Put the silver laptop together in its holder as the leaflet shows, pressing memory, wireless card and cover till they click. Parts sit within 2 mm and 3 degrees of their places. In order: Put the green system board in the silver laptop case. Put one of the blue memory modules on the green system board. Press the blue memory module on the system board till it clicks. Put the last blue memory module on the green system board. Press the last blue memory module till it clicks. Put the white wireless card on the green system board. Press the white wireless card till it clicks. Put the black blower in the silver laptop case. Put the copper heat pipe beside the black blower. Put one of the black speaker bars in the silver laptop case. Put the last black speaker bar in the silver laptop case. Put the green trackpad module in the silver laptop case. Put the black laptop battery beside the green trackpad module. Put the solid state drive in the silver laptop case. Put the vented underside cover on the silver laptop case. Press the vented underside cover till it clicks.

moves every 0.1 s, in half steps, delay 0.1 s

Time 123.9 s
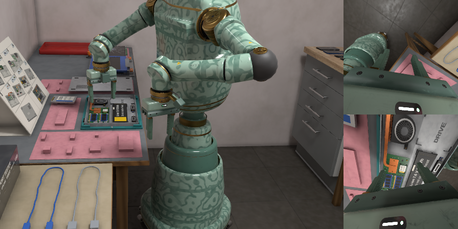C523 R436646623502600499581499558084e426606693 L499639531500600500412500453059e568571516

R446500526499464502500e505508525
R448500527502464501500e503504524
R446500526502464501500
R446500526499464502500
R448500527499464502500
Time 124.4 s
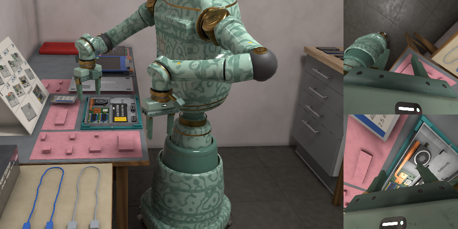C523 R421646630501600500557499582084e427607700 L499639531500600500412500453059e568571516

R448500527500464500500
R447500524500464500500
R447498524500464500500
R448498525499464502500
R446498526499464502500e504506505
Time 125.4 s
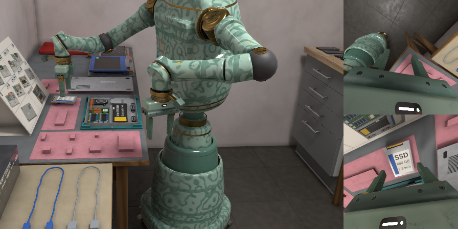C523 R394648642501600500497500600084e428607705 L499639531500600500412500453059e568571516

R494518503500496500500
R499508502499498502500
hold
R500500500
R500500500
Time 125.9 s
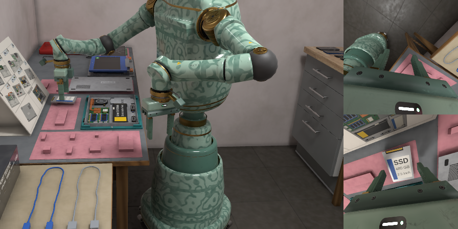C523 R392652643501600499494501600084e429609704 L499639531500600500412500453059e568571516

hold
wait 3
R500508500500500500493
R501516498
R501518498
R501516498
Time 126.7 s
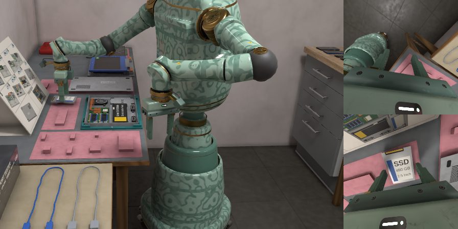C523 R392654642501600499494501600077e430610704 L499639531500600500412500453059e568571516

R500510500
hold
hold
R502500501500500500489
hold
hold
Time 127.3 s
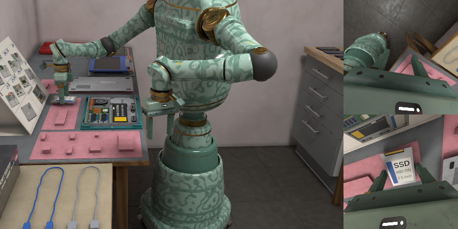C523 R392656642501600499494501600072e431611704 L499639531500600500412500453059e568571516

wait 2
R500498500499500502497
hold
R500500500500500500497
R500500500500500500497
R502496501500500500497
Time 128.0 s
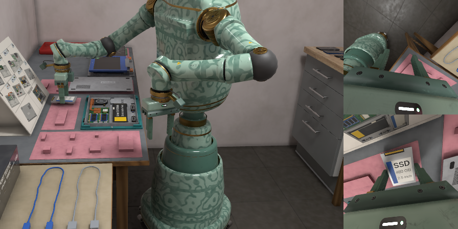C523 R392656642500600499494501600069e431611704 L499639531500600500412500453059e568571516

R502486501500500500497
R506470501500500500497
R526456502500500500497
R549450505500498500497
R572466509500496500497e502494535
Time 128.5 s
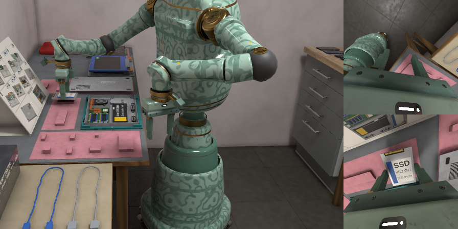C523 R395651643500600499494501600069e429609706 L498639531500600500412500453059e568571516

R591486512500496500497e510504537
R602496513e512504538
R604500512501496498500e510502532
R604500512e509502525
R606500513500496496500e508502520
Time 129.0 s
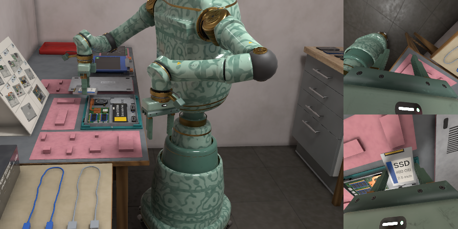C523 R418646645499600499491501600069e431609715 L499639531500600500412500453059e568571516

R606500513499496497500e507502513
R604500512501496498500e506506505
R598506511501496498500
R586514509501496498500
R560524507
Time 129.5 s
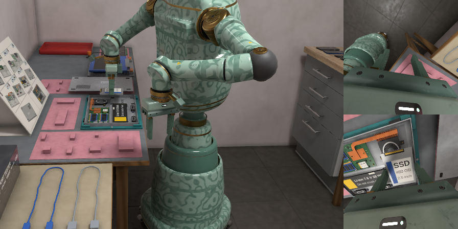C523 R446647649500600499487500599069e434610718 L499639531500600500412500453059e568571516

R536530505
R519526503
R508514502500498500500
R502506501500498500497
R500502500500500500497
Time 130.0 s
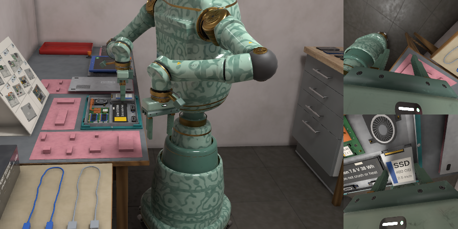C523 R455653650501600500486500599069e438615719 L499639531500600500412500453059e568571516

R500498500500500500497
hold
R500498500500500500497
R500500500500500500497
hold
R502500501500500500497
R502498501500500500497
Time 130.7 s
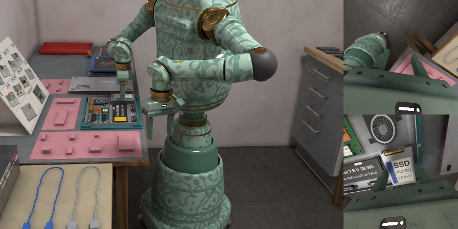C523 R455653650501600500485500599069e438615719 L499639531500600500412500453059e568571516

hold
R500500500500500500497
R500508500500500500497
R501514503501500498497e517514507
R501514503
R502512501500500500497
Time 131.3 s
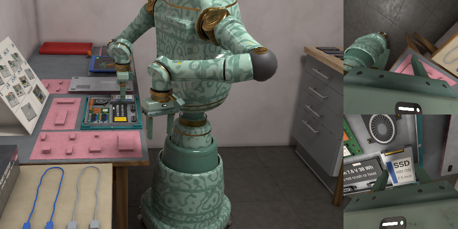C523 R455655650502600501485500599069e441617719 L499639531500600500412500453059e568571516

R500510500
R502508501
hold
hold
hold
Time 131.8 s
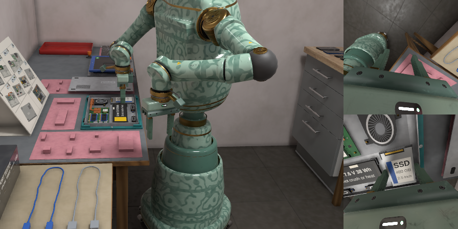C523 R455657650501600500485500599069e442618720 L499639531500600500412500453059e568571516

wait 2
R502502501501500498510
R502502501501500498504
R501496503
R499484502500500500500
R500466500
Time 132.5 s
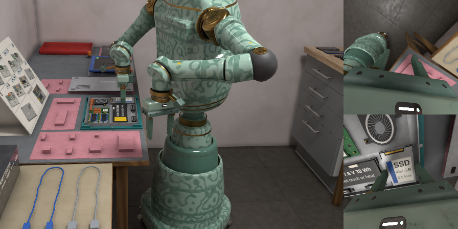C523 R455657650502600500486500599073e441617720 L499639531500600500412500453059e568571516

R500450500
R498448499
R498460499
R500476500
hold
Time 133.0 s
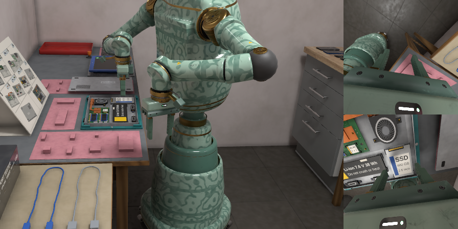C523 R455646650501600500485500599073e433610717 L499639531500600500412500453059e568571516

hold
hold
R500498500 B500500497
B499501487
B499502473
B499503458
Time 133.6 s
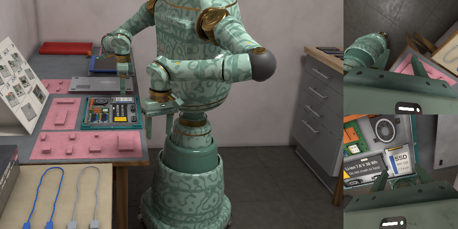C523 R455645651501600500487500599073e433609718 L497639532500600500411500454059e566571515

B498504447
B497505438
B497506431
B498506428
B498506428
